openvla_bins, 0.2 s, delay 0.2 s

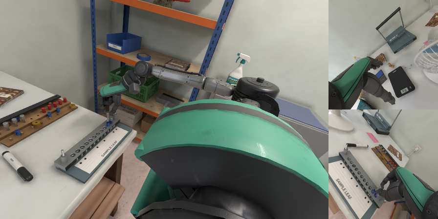R -214 9 584, -26 80 54, -96 -21 -17, 1, tips 15 36 124, 16 59 125, 6 45 64, -10 42 57, -22 41 52. L -481 98 -160, -22 81 55, 93 35 -15, 96, tips 15 12 123, 21 -106 124, 4 -106 125, -13 -107 122, -28 -104 102. Base. Head -72 30. Camera 1227, 21 -81 -55

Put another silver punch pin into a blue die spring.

127 131 130 128 128 128 0 128 128 128 128 128 128 128 128 128 128 128 128 128 128 128 128 128 128 128 128 128 255 128 128 128 128 128 128 128 128 128 128 128 128 128 128 128 128 128 128 128 128
